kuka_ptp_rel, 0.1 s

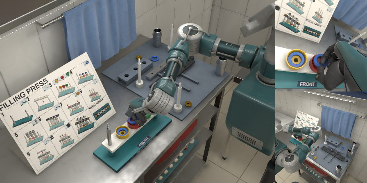R joints 93 -8 -97 103 58 -105 131, 418 198 116, 6 7 -100, 93 -36 4, 0, tips 18 36 106, 19 55 108, 6 44 65, -10 43 58, -21 41 52. Torso joints 637. Base. Camera -121 808 1036, 48 -55 -68, -76 -65 -1

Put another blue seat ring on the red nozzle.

PTP_REL {A1 -0.75, A2 1.21, A3 -0.72, A4 2.66, A5 -3.47, A6 0.48, A7 2.94}
